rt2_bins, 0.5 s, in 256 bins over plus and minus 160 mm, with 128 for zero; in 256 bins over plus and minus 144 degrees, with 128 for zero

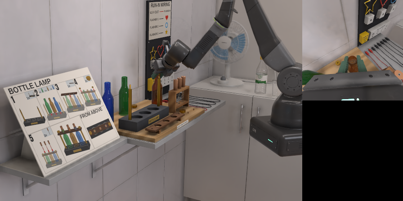R 489 -432 170, 19 -75 -63, -97 -24 0, 25. Camera 1042 1489 586, -26 -93 -26, -97 26 2

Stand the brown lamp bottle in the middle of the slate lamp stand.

0 142 144 168 128 128 130 255
